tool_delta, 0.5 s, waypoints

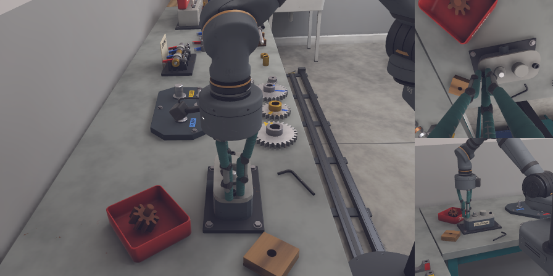R 24 442 515, 0 100 0, -48 0 87, 12. Camera 520, -3 54 84, 100 5 0

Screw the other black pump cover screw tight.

R501500498500500482515
